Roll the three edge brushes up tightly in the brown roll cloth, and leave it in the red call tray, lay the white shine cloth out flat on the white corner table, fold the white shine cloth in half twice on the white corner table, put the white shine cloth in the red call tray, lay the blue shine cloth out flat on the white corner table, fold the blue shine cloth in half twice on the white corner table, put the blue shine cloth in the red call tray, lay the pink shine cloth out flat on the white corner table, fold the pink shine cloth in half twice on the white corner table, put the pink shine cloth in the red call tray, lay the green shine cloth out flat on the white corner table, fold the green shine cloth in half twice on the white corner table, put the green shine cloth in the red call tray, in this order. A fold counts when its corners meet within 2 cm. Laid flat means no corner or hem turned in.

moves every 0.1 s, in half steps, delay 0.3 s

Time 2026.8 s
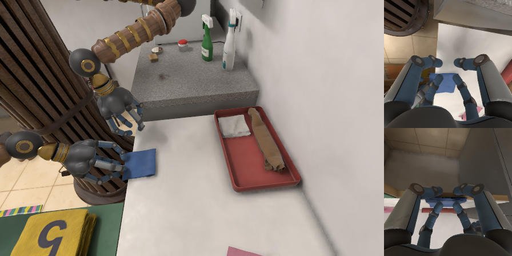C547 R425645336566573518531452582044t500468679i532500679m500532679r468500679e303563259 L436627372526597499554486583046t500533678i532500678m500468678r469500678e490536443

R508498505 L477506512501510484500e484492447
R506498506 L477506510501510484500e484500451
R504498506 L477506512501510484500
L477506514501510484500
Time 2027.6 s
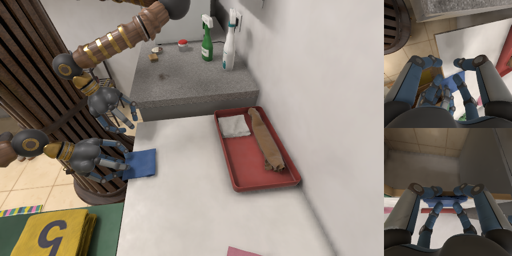C547 R428645337566573517532452581045t500467679i532500679m500532679r468500679e307565259 L428629377546588493568470567045t500532679i533500679m500468679r468500679e483535423

L477506512501510484500e456488429
L477506512501510484500e452490430
L479506514501512484500e444484426
L479506512501510484500e449496436
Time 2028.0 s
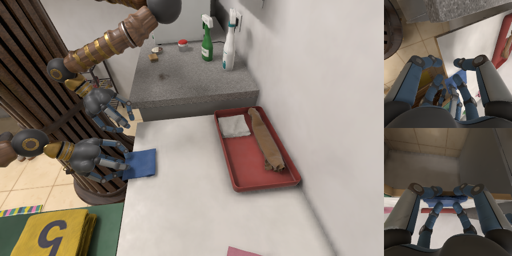C547 R428645337566573517532452581045t500467679i532500679m500532679r468500679e307565259 L423631379556582488569461561045t500533679i533500679m500468679r468500679e475533408

L487502507501506490500
L494500504
hold
hold
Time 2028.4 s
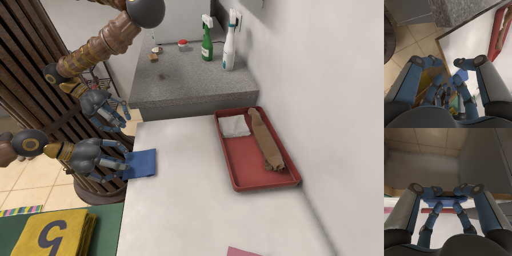C547 R428645337566573517532452581045t500467679i532500679m500532679r468500679e307565259 L419632381565574483569453556046t500533679i533500679m500468679r468500679e465532396

R498500502t500498500i502500500m500503500r497500500
R498502502t500493500i507500500m500508500r492500500
R500502502m500507500
R500502502
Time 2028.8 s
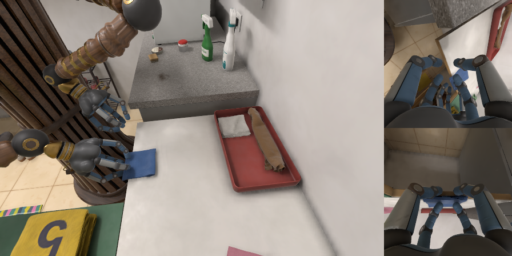C547 R428645337566573517532452581045t500467679i532500679m500532679r468500679e307565259 L419632381565574483569452555046t500533679i533500679m500468679r468500679e465532396

R500502502
R500502502
R504500502
R508500503
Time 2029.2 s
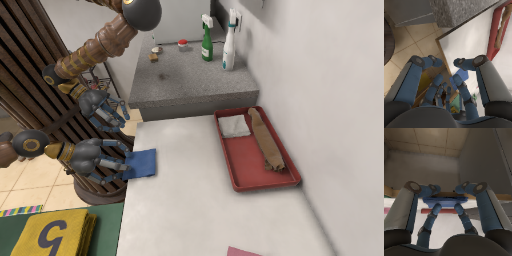C547 R428646337566573517532452581059t500461679i539500679m500539679r460500679e307566259 L419632381565574483569452555046t500533679i533500679m500468679r468500679e465532396

R512500505
R516498505
R518496505e516510501
R518498505e514512501
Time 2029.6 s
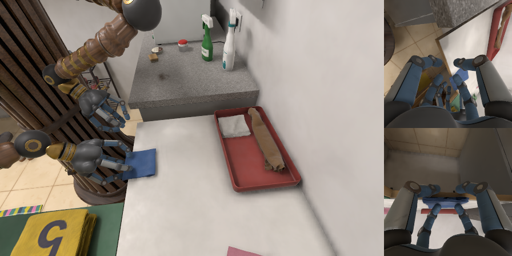C547 R430647337566573517532452581059t500460679i539500679m500540679r460500679e309567259 L419632381565574483569452555046t500533679i533500679m500468679r468500679e465532396

R514498505e516508499
R510498503t500501500i499500500m500499500r501500500e514502497
R506498502498500498500e508500497
R502498502t500503500i497500500m500498500r502500500e504500498
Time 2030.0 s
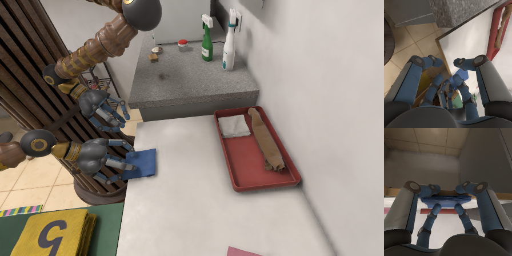C547 R434647338566573518532452581059t500460679i539500679m500540679r460500679e313569259 L419632381565574483569452555046t500533679i533500679m500468679r468500679e465532396

R498496502t500503499i496500498m500497499r503500499e500498498
R496494502500500500500t500508497i490500496m500491497r509500497e498496498
R496494502t500514494i482500492m500482493r518500493e498494498
R496496500t500518492i475500488m500475488r525500488e498494498
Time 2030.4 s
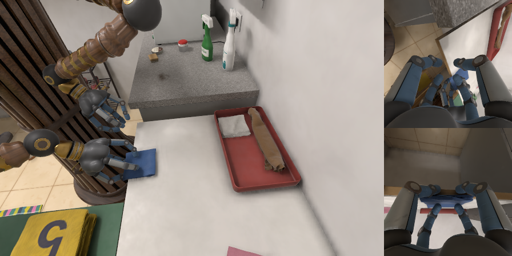C547 R435646338566573517532452582057t500461680i538500679m500538679r461500679e314569259 L419632381565574483569452555046t500533679i533500679m500468679r468500679e465532396

R496496500t500516493i478500489m500478489r522500489e496496498
R496496502i486500494m500486494r514500494
Rt500506498
R498496502t500505499i492502498m502492498r506500499
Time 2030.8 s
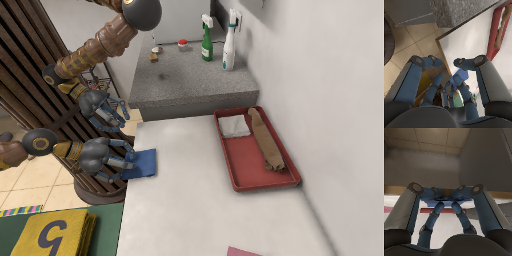C547 R434646337566573517532452582021t500477673i517500670m500518670r482500670e313568259 L419632381565574483569452555046t500533679i533500679m500468679r468500679e465532396

Rt500506498i491502496m502491496r507500498
R498496504t500506498
Rt500507497i489502494m502489494r508499496
R498496502t500505499i492502497m502493497r505499498
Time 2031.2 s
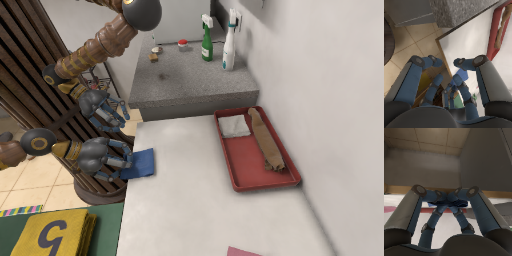C547 R434645337566573517532452582012t500482672i513498670m498514671r487501669e312568259 L419632381565574483569452555046t500533679i533500679m500468679r468500679e465532396

Rt500505498m502492496r506499497
R498496502t500507497i490502495m503490495r508499496
R498496502t500505498i492502496m503492496r505499498
R498496502t500503499i495502498m503495498r502498500
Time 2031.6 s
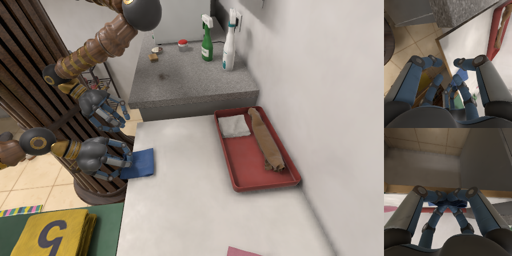C547 R434644337566573517532452582011t500483673i513498671m497514671r487501670e312568258 L419632381565574483569452555046t500533679i533500679m500468679r468500679e465532396

R496496502t500499502i500502502m503500501r497498503
R496496502t500500501i500502501r498498502
Rt500501500i499502500m502498500r499499501
R496498502t500503499i497502499r501499500
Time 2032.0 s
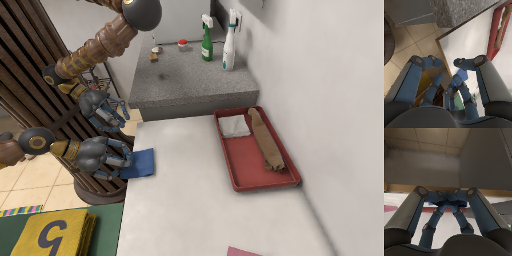C547 R434644337566573517532452582012t500483674i513498672m498515673r487501671e312567258 L419632381565574483569452555046t500533679i533500679m500468679r468500679e465532396

Rm501496499
R496496502r502499500
Ri496501498
Rt500503499m502496498r502499499
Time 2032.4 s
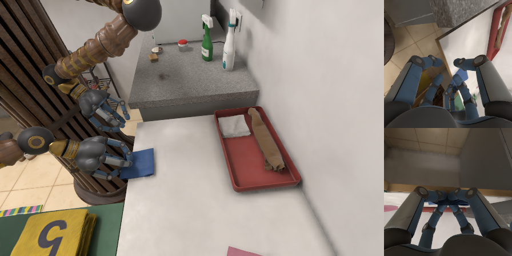C547 R433644337566573517532452582013t500483675i514499674m498516674r486501673e311567258 L419632381565574483569452555046t500533679i533500679m500468679r468500679e465532396

Rr502499499
Rm502496498
Ri495502498
Rr503498499
hold
Rt500503499m502495498
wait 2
Rt500504499i495502498
Rt500504498m502495497
Rr504499498
Ri494502497m502494497
Rt500504498
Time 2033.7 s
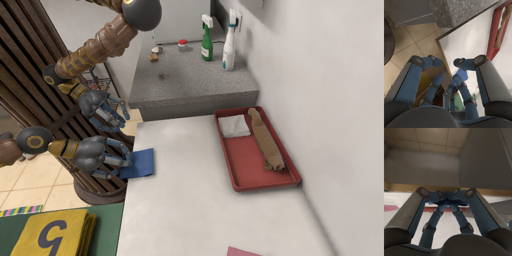C547 R433643337566573517532452582011t500484676i513498675m498515675r486502674e311567258 L419632381565574483569452555046t500533679i533500679m500468679r468500679e465532396

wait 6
R500496502
R502492502
R506486502
R508480503
R508478503
R510476503
R512474501
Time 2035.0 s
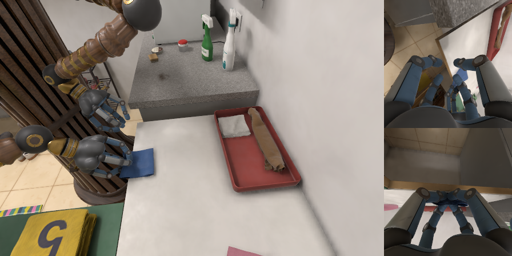C547 R434641337566573517532452582011t500484676i513498675m498515675r486502674e313566257 L419632381565574483569452555046t500533679i533500679m500468679r468500679e465532396

R512476501
R514476501
R516476499
R518474495500498500500
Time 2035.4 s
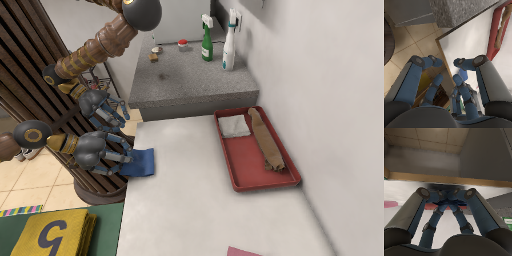C547 R437636337566573517532452582011t500484676i513498675m498515675r486502674e317563255 L419632381565574483569452555046t500533679i533500679m500468679r468500679e465532396

R519474492
R521474492
R523474492
R525474490500498498500
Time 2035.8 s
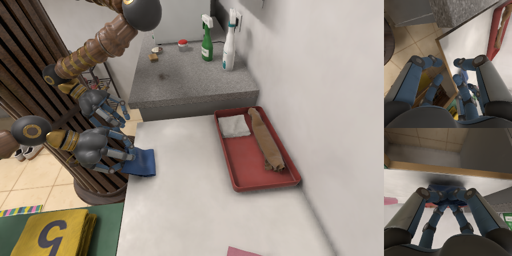C547 R441630336565573518532452582011t500484676i513498675m498515675r486502674e322558252 L419632381565574483569452555046t500533679i533500679m500468679r468500679e465532396

R525476492
R526478496
R526480500
R526482504
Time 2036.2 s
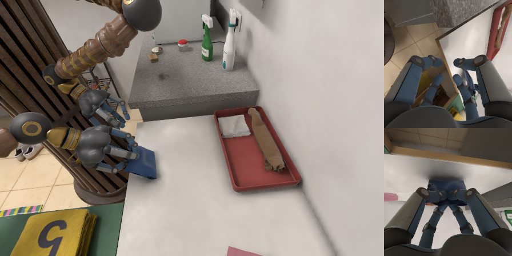C547 R447625333566573519531452582011t500484676i513498675m498515675r486502674e328553249 L419632381565574483569452555046t500533679i533500679m500468679r468500679e465532396

R529484506
R531486508
R533486507
R533488509
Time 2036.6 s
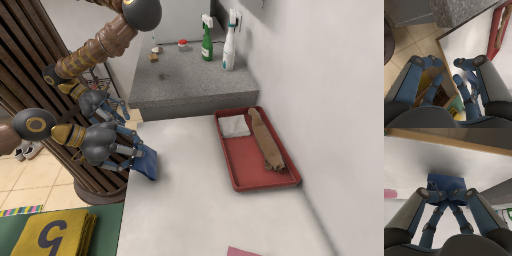C547 R453621334566573519530452582011t500484676i513498675m498515675r486502674e335551248 L419632381565574484569452555046t500533679i533500679m500468679r468500679e465532396

R535488511
R535488511
R535490511
R535490511
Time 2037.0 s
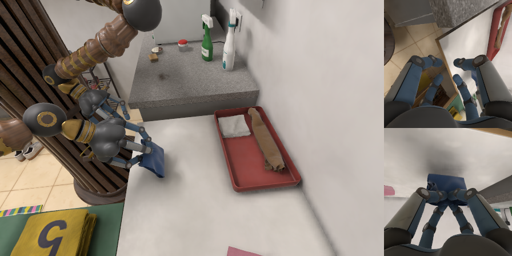C547 R461619335566573519530452582011t500484676i513498675m498515675r486502674e344551248 L419632381565574484569452555046t500533679i533500679m500468679r468500679e465532396

R533490511
R535490511
R535490515500498500500
R537490517500496500500
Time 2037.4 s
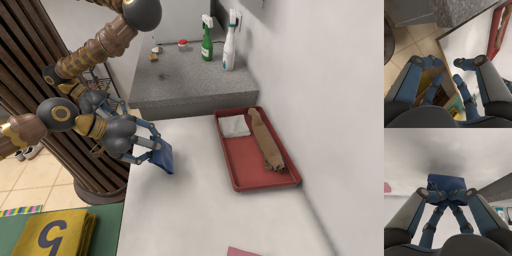C547 R469617337566573519531452582011t500484676i513498675m498515675r486502674e353551248 L419632381565574484569452555046t500533679i533500679m500468679r468500679e465532396

R540490519500496498500
R542490521500494498500
R542490523500494500500
R540492523500494500500e553476508
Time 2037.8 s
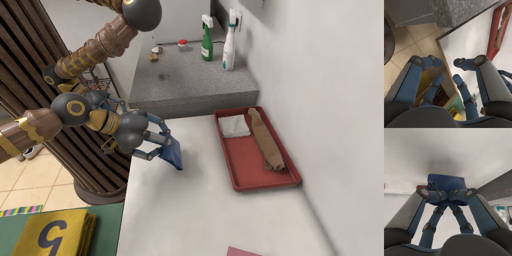C547 R477616340565573520529452583011t500484676i513498675m498515675r486502674e363549249 L419632381565574484569452555046t500533679i533500679m500468679r468500679e465532395

R538492523500492498500e549478510
R536490521500492498500e541482509
R534492519500494500500e539486509
R530492518500494500500e535488509
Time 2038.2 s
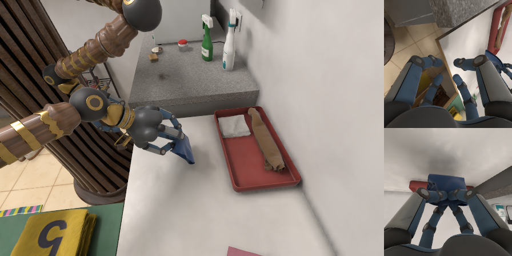C547 R487614345564573524524452584011t500484676i513498675m498515675r486502674e374545251 L419632381565574483569452555046t500533679i533500679m500468679r468500679e465532395

R525494516500494500500e529488508
R519494515500496500500e525490508
R513494511500496498500e517494507
Re508500503
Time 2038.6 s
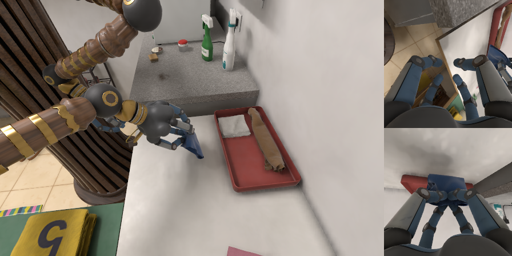C547 R494613348563573527520452585011t500484676i513498675m498515675r486502674e382542253 L419632381565574483569452555046t500533679i533500679m500468679r468500679e465532395

R500498504
hold
hold
hold
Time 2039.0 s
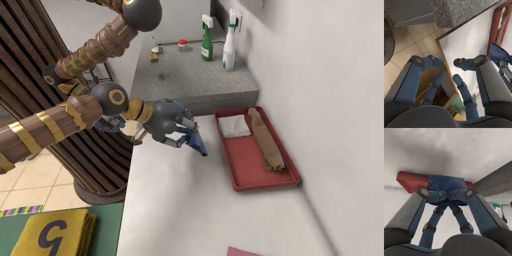C547 R496612350563573528518451585011t500484676i513498675m498515675r486502674e384541254 L419632381565574483569452555046t500533679i533500679m500468679r468500679e465532395

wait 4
R498498502
hold
Re504502500 Le506502506
R498496502e506504498 L498498502e507504507
Re504504498 Le509506507
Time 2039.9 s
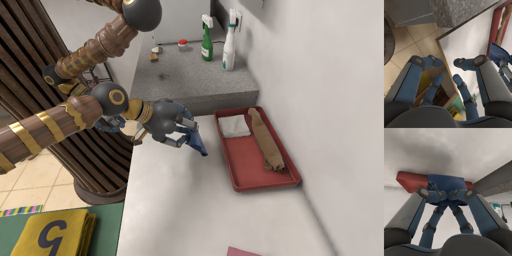C547 R496612350563573528518451585011t500484676i513498675m498515675r486502674e384542254 L419632381565574483569452555046t500533679i533500679m500468679r468500679e465532395

Re504504498 Le509506507
Re504508498 Le509508507
Re504508498 Le509510509
Re504508500 Le509508509
